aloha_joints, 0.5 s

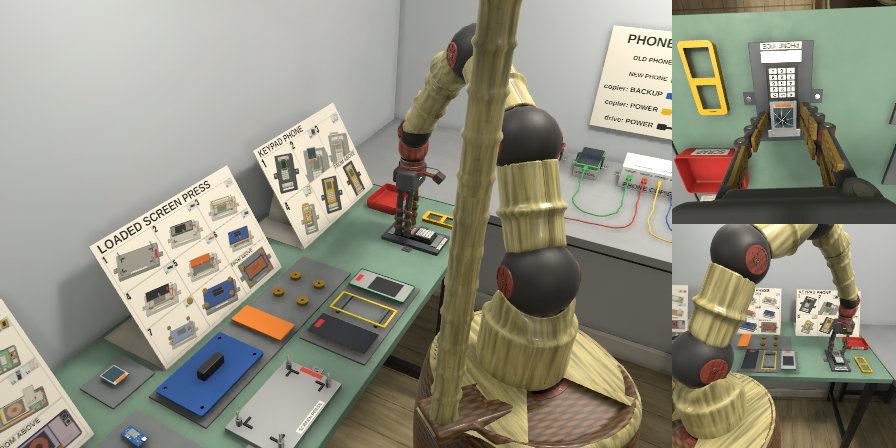R joints 8 31 26 81 0 42 -48, 659 -88 895, -1 0 -100, -64 77 1, 54. Torso joints 244. Base. Camera -558 570 1749, 80 -29 -53, -34 -94 0
[0.141, 0.536, 0.454, 1.417, 0.000, 0.737, -0.837, 0.41, 0.244, 0.000, 0.000, 0.000]

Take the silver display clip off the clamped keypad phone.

[0.140, 0.536, 0.455, 1.418, 0.000, 0.733, -0.836, 0.25, 0.244, 0.000, 0.000, 0.000]
